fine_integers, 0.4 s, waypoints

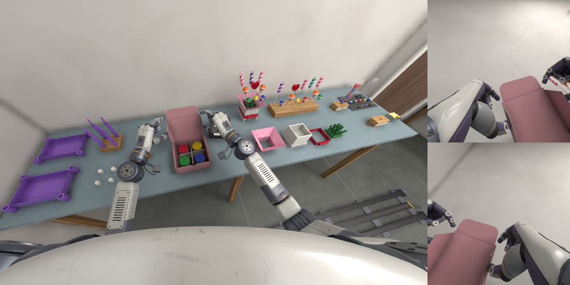R 582 44 206, 57 71 -41, 45 15 88, 33, tips 15 14 124, 15 79 126, 6 43 74, -10 40 66, -21 39 59. L 541 217 205, 83 -37 -41, -47 -7 -88, 32, tips 16 -14 124, 15 -80 126, 7 -44 75, -10 -40 66, -21 -39 60. Base. Head 0 54. Camera 122 -1 668, 59 0 -81, 0 -100 0
58159,4361,20648,11136,21962,15583,3276,1477,1372,12414,1464,7947,12576,622,4348,7414,-969,4017,6607,-2128,3897,5929,54098,21673,20513,-14999,17577,-13435,3238,1568,-1419,12429,1479,-7963,12575,653,-4351,7463,-978,-4003,6574,-2086,-3897,5963,0,0,0,15,9438

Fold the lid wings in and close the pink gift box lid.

58851,4311,20423,13552,22140,15270,3163,1657,1501,12416,1464,7964,12578,622,4349,7443,-980,4068,6623,-2078,3896,5930,54603,22039,20296,-17137,17275,-13419,3264,1619,-1367,12376,1468,-8024,12547,653,-4352,7474,-982,-4005,6546,-2129,-3904,5977,-8,2,-1,43,9428
